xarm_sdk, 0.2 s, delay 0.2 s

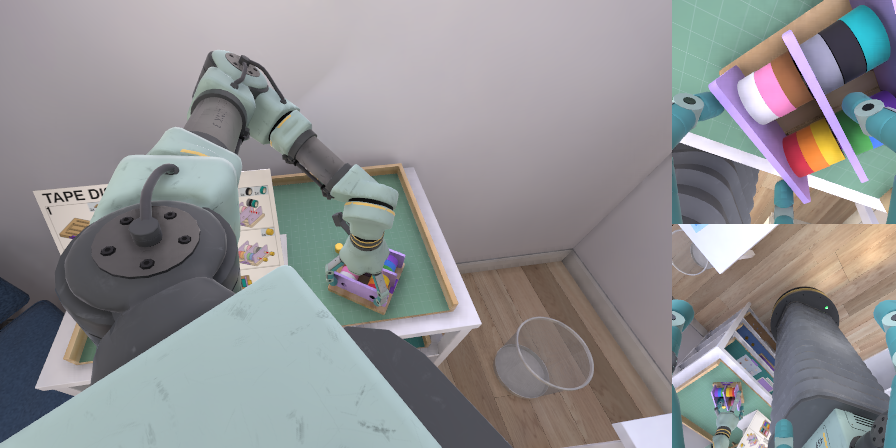R 333 -332 543, 0 0 -100, -99 11 0, 142, tips 0 -82 147, 71 41 147, -71 41 147. L 323 288 70, -1 0 -100, 91 42 -1, 101, tips 0 58 147, 51 -29 146, -51 -29 147. Base. Head 51 51. Camera 72 59 685, 39 49 -78, 78 -63 0
right.set_servo_cartesian([333.1, -332.2, 543.3, 179.7, 0.0, -96.1])
right.set_gripper_position(850)
right.move_thumb(0.0, -81.8, 146.7)
right.move_index(70.7, 40.8, 146.7)
right.move_middle(-70.8, 40.8, 146.7)
left.set_servo_cartesian([323.2, 288.2, 70.3, -179.7, 0.0, 114.6])
left.set_gripper_position(601)
left.move_thumb(0.0, 57.8, 146.5)
left.move_index(50.6, -29.2, 146.1)
left.move_middle(-50.6, -29.4, 146.6)
base.move(0.0, 0.0, 0.0)
head.move(51.3, 51.4)

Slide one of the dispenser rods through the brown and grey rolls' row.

right.set_servo_cartesian([333.0, -332.1, 543.4, 179.7, 0.1, -96.1])
right.move_index(70.7, 40.8, 146.8)
right.move_middle(-70.7, 40.8, 146.8)
left.set_servo_cartesian([323.1, 288.0, 152.9, -179.7, 0.0, 114.6])
left.set_gripper_position(602)
left.move_thumb(0.0, 58.0, 146.5)
left.move_index(50.3, -29.2, 146.2)
left.move_middle(-51.0, -29.1, 146.3)
base.move(0.0, -0.1, 0.0)
